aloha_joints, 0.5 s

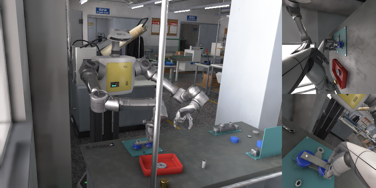R joints 67 28 -64 81 108 -95 -95, 570 -42 50, 0 -1 -100, -94 35 0, 0, tips 18 40 123, 19 63 124, 7 47 79, -11 44 71. L joints 43 38 -25 93 99 -71 -109, 698 104 153, 56 -53 -64, 66 75 -4, 43, tips 12 -10 134, 16 -91 135, 7 -47 80, -11 -43 71. Torso joints 775. Camera 1575 -855 678, -78 57 -25, 58 81 4
[0.752, 0.656, -0.431, 1.624, 1.731, -1.243, -1.900, 0.42, 0.012, -0.010, 0.134, 0.016, -0.091, 0.135, 0.007, -0.047, 0.080, -0.011, -0.043, 0.071, 1.163, 0.486, -1.123, 1.408, 1.881, -1.654, -1.666, 0.00, 0.018, 0.040, 0.123, 0.019, 0.063, 0.124, 0.007, 0.047, 0.079, -0.011, 0.044, 0.071, 0.775]

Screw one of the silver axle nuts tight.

[0.752, 0.656, -0.431, 1.623, 1.731, -1.243, -1.900, 0.42, 0.012, -0.009, 0.133, 0.016, -0.092, 0.135, 0.007, -0.047, 0.080, -0.011, -0.043, 0.071, 1.018, 0.707, -1.094, 1.753, 1.679, -1.125, -0.832, 0.00, 0.019, 0.049, 0.119, 0.021, 0.055, 0.120, 0.007, 0.047, 0.073, -0.011, 0.044, 0.065, 0.775]
